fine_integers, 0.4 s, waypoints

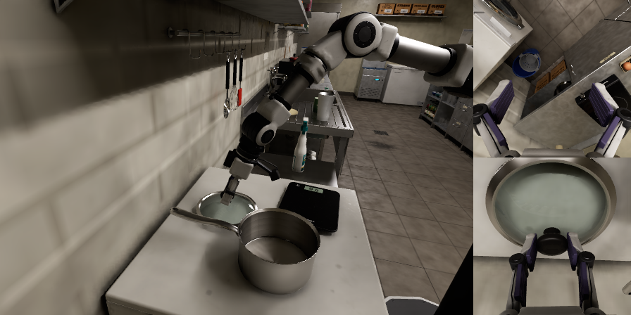R 692 -482 62, 27 -20 -94, 60 80 0, 39. L 564 247 461, 0 0 -100, 0 100 0, 96. Camera 1008 78 482, -47 -77 -42, -86 50 4
69224,-48238,6214,8873,26639,-1522,3922,56380,24663,46114,2,-31400,-19,9600

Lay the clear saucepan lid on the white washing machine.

69295,-48145,5187,8872,26645,-1508,6061,56401,24699,46091,2,-31404,0,9600
